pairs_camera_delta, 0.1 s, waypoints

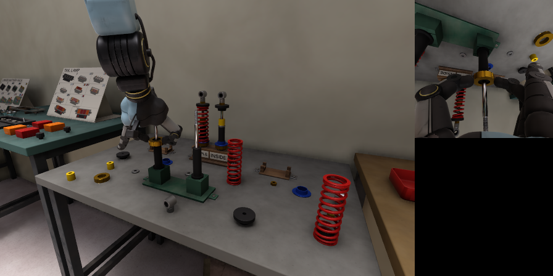R -154 9 640, 4 64 77, -99 -10 13, 39, tips 0 -32 158, 30 101 174, 0 30 160, -30 95 176. Camera 343, 0 -95 -30

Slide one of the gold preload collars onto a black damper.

position x=+1 y=+60 z=+18 rotation rx=-0.1 ry=+0.0 rz=+0.0 grip=-15 thumb thumb_x=+0 thumb_y=+6 thumb_z=-3 index index_x=+0 index_y=+7 index_z=-4 middle middle_x=+0 middle_y=-10 middle_z=-4 ring ring_x=+0 ring_y=+0 ring_z=+0
